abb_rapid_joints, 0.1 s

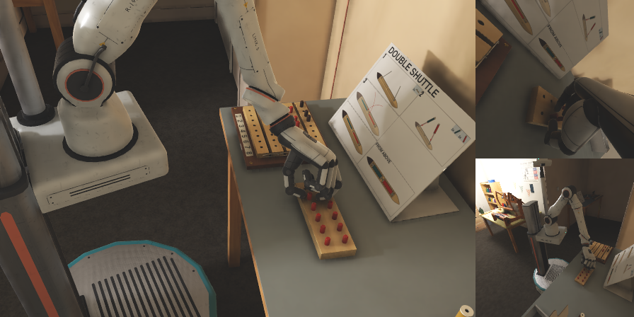R joints 14 34 129 -121 47 109, 490 -264 27, -24 -38 -89, 76 -65 7, 9, tips 25 45 155, 25 89 157, 9 62 105, -14 57 94, -30 56 85. Torso joints 578. Camera -36 -864 834, 35 67 -66, 89 -46 2
MoveAbsJ [13.8,33.8,129.0,-120.7,47.0,108.5], vmax, fine, tool0;
g_MoveTo 9.0;
Set_thumb [24.8,45.0,154.5];
Set_index [24.7,88.9,156.7];
Set_middle [9.2,61.7,104.7];
Set_ring [-14.0,56.9,94.0];
Set_little [-30.1,55.8,84.7];
Set_torso [578.1];

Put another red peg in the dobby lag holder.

MoveAbsJ [13.9,33.7,129.1,-120.9,47.0,108.8], vmax, fine, tool0;
g_MoveTo 7.8;
Set_thumb [24.8,47.1,154.5];
Set_index [25.1,86.1,156.6];
Set_middle [9.2,61.9,105.0];
Set_ring [-14.2,57.2,93.6];
Set_little [-29.7,55.8,84.4];
